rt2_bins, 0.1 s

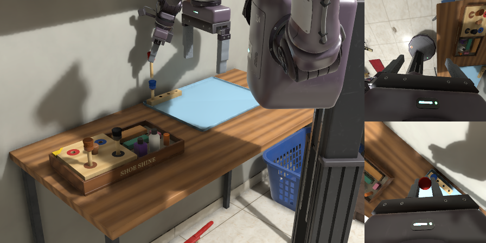R 399 -526 208, 34 -2 -94, -5 -100 0, 29. L 272 130 418, 0 0 -100, 52 -85 0, 110. Base. Camera 366 1067 734, -5 -89 -44, -100 5 1

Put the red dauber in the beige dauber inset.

0 137 145 127 128 128 128 199 128 128 128 128 128 128 0 128 128 128
